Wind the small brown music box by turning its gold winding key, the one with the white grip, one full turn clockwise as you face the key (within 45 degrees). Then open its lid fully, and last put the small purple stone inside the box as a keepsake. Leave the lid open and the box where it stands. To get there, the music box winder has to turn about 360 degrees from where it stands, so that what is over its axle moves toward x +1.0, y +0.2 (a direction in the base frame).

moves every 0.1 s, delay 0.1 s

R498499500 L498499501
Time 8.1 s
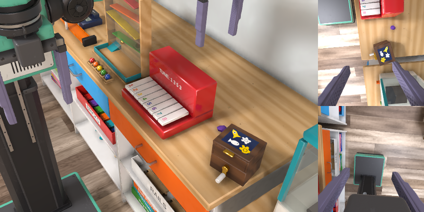C540 R452594360500600500417500444080e379547359 L530595420500600500583500555080e492555481

L498503498496499502500
L497510494491497504493
R499500501 L496519488484494508500
L494527482478492512494
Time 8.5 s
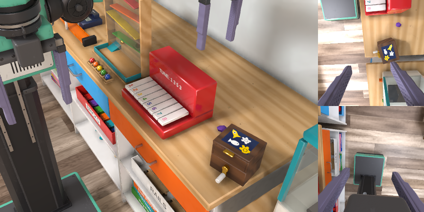C540 R452594360500600500417500444080e379547359 L529601416492598483579517559067e494561485

L493528479477491514500
L492525477482492514500e514562504
L492522478486493513493e512569493
L493526480489491513500e506565489
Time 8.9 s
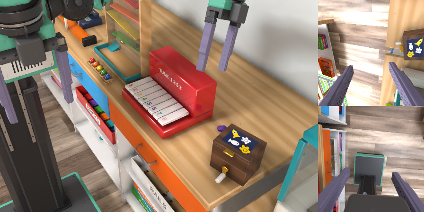C540 R452594360500600500417500444080e379547359 L527611408478588458567545559060e500589487

L495531481491490515492e499551491
L497538485495491514500e497530495
L500541488500492512492e498516496
L500544490505494509500
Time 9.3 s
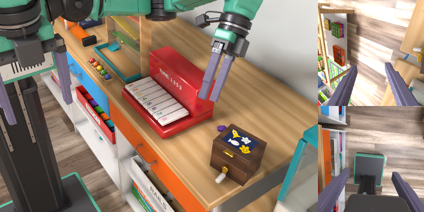C540 R452594360500600500417500444080e379547359 L526629400466579449545562564044e500604484

L499546491510497506492
L498547489514500502500
L496547486517503498492
L494545483519506494500
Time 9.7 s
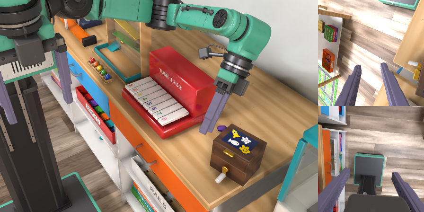C540 R452594360500600500417500444080e379547359 L526650395463587468545548576028e502609474

L494542480522508489494
L495537480524509483500
L498533482525509479494
L503528487525509476500
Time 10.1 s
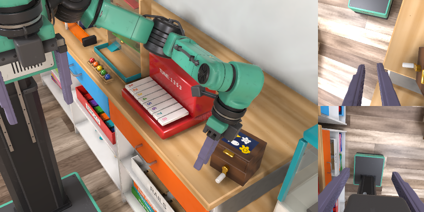C540 R452594360500600500417500445080e379547359 L524664387479598499560513579016e501616453

L507524493524508475496
L510521498523506474500
L513519503521505472497
L515517507520505471500
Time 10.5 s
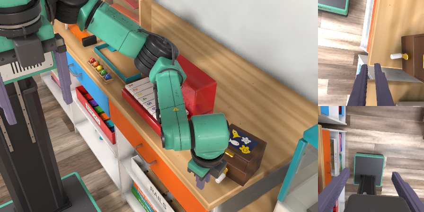C540 R452594360500600500417500444080e379547360 L528675385516593533563465569008e496618437

L516514509520505471500
L515512511519505471500
L514510512517506470492
L511508512515506470500
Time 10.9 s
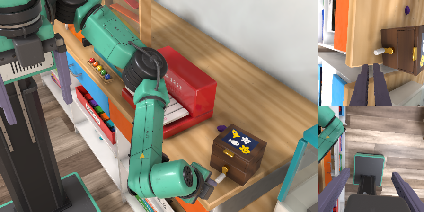C540 R452594360500600500417500444080e379547360 L535682390557562554540422547000e488623428

L508506512513506472500
L504503510510506477500
L501501507506505484500
R499499501 L500500504503503491500
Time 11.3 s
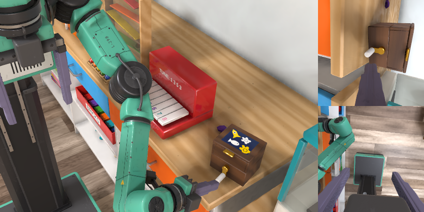C540 R452594360500600500417500444080e379547360 L537683393575537555519408535000e480628425

hold
hold
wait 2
L499498501
L498497502
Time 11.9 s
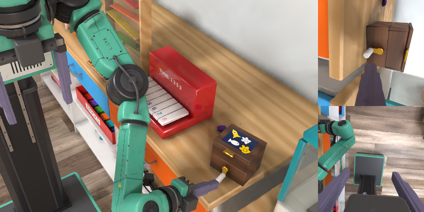C540 R452594360500600500417500444080e379547360 L537683393577534555517407534000e480629425

hold
hold
L501500502
L508503506
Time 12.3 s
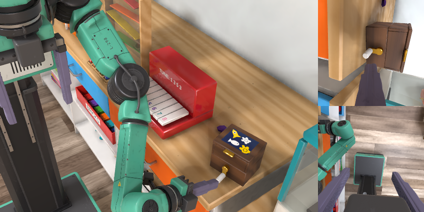C540 R452594360500600500417500444080e379547360 L537683393576534555517408534000e480629426

L515507510
L518508512
L515507512502501502500
L507506510514507511500
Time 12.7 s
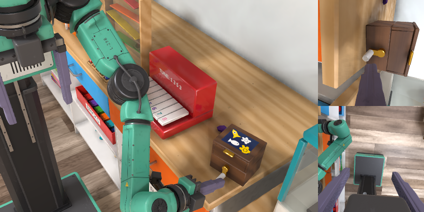C540 R452594360500600500417500444080e379547360 L544687397576534555518407533000e480629427

L499506507528513520500e502498500
L494504504535516525500e503496499
L494501504536516526500
L494500505536516526500
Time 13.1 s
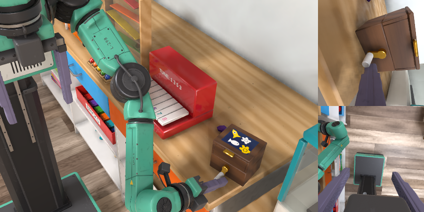C540 R452594360500600500417500445080e379547359 L543689399577534555547412489000e482628428

L493499506536516526500
L492499507536516526500
L491498508536515526500
L491496507536515526500e509491503
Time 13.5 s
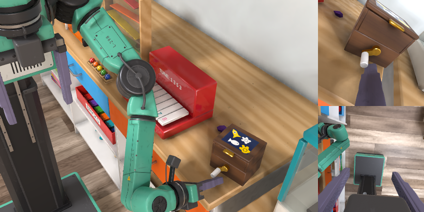C540 R452594360500600500417500444080e379547360 L540689402577534555564455438000e486627430

L492494506536516527500e510489502
L493492505536516527500e509490502
L494491504536516526500e508490501
L495490503536516526500e507490499
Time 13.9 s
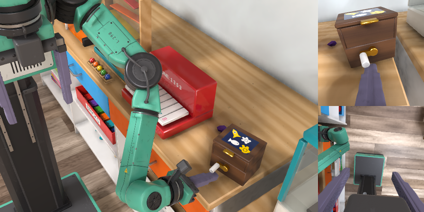C540 R452594360500600500417500445080e379547359 L537687404576535555547528416000e490622431

L497489502536516526500e506489498
L498488501536516526500e506488497
L498489500536516526500e505488496
L499490499535516526500
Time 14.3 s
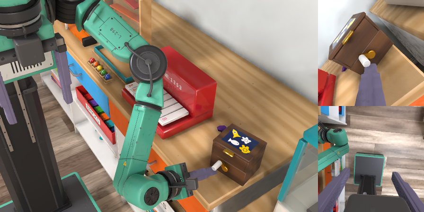C540 R452594360500600500417500445080e379547359 L537683404576534555513575435000e493617431

L501491499535515525500
L503490498534515524500
L504489496531514523500
L506488494526511519500
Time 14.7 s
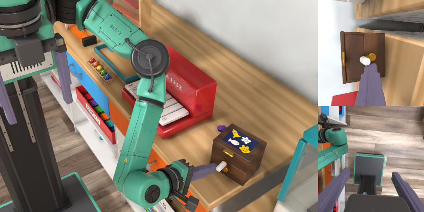C540 R452594360500600500417500444080e379547359 L538679403576534555471594481000e495613429

L508489492520509514500
L508492492512506509500
L507495492507503505500
L507499493503501503500
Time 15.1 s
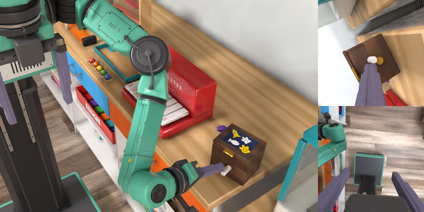C540 R452594360500600500417500444080e379547360 L541676400576534555454588509000e494611426

L506503495501501501500
L505507496
L504509496
L506512494
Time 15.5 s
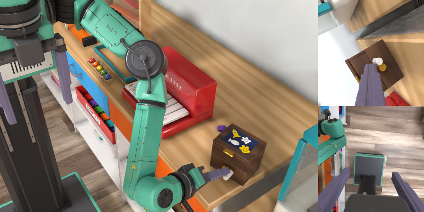C540 R452594360500600500417500444080e379547360 L544678397576534555452587512000e490613423

L507513493
L503511496
L499510499
L498510502
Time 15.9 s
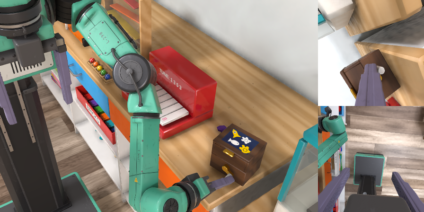C540 R452594360500600500417500444080e379547360 L547683395576534556452587512000e484619420

L496510503
L495508505
L494506505
L495503504
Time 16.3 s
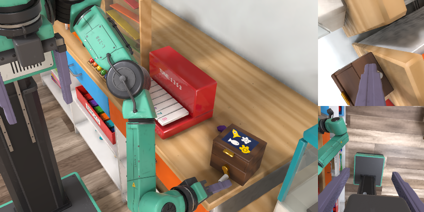C540 R452594360500600500417500444080e379547359 L545688397576534555452587512000e482622420

hold
hold
hold
L492495497495497498510
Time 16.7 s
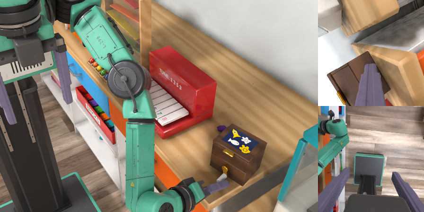C540 R452594360500600500417500445080e379547359 L545688397576534555452587512000e482622420

L486492492489494494516
L486490493482490490500
L490490497476486486520
L495489502474484484500e510490503
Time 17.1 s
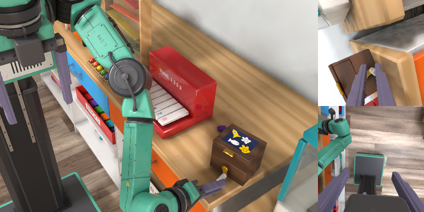C540 R452594360500600500417500444080e379547360 L540686394574538556462592489022e484619420

L497488504474483484506
L498488505474482484500
L499488505474482484506
L500488506475482484500
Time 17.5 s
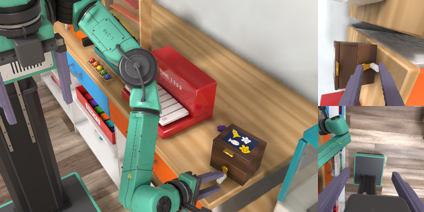C540 R452594360500600500417500444080e379547360 L539681395568544558496582443035e490615424

L500488506475481484506
L499488506476480483500
L499488506476480483500
L499489505477480483500
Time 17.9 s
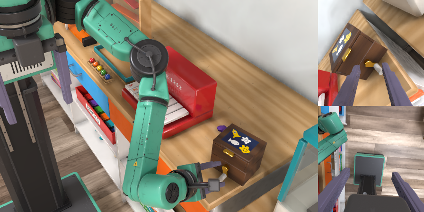C540 R452594360500600500417500444080e379547360 L539676397563550559528557423041e494613429

L499488505477479483500
L499488505478478483500e504497506
L500489506479479484500e505496506
L503490508483483487500e506496508
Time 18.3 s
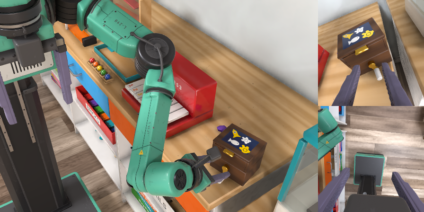C540 R452594360500600500417500444080e379547360 L539672399558555560562519424041e497612433

L505491510489487490500
L504494507495493495500
L501497503498498498500
hold
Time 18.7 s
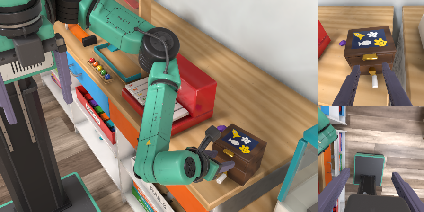C540 R452594360500600500417500445080e379547359 L541669402555558561574500433041e499611436

hold
L498499500
hold
L498499500
